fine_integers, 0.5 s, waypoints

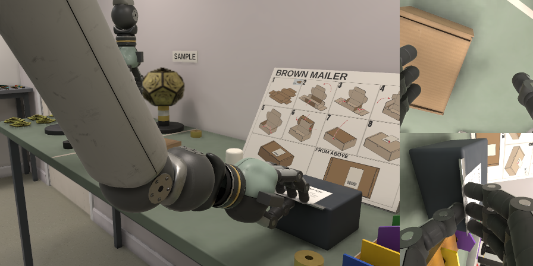R 630 -384 85, 91 19 -37, 36 8 93, 0, tips 0 -9 144, 23 7 146, 0 6 146, -23 7 146. L 575 272 180, 0 -1 -100, 78 63 0, 100, tips 0 59 145, 23 -58 147, 0 -58 146, -23 -58 146. Base. Camera 245 -793 322, 46 86 -23, 88 -48 0
63003,-38430,8479,13401,16639,11273,0,0,-901,14402,2303,661,14569,0,640,14626,-2303,653,14617,57530,27166,18024,13476,28305,-72,9962,0,5940,14477,2303,-5792,14660,0,-5792,14646,-2303,-5835,14614,0,0,0

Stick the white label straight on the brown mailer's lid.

64002,-38116,12598,13838,17171,10767,0,0,-455,14216,2303,461,14483,0,306,14500,-2303,389,14509,57532,27163,18036,13472,28303,-70,10001,0,5899,14537,2303,-5788,14639,0,-5800,14638,-2303,-5843,14606,-9,0,0
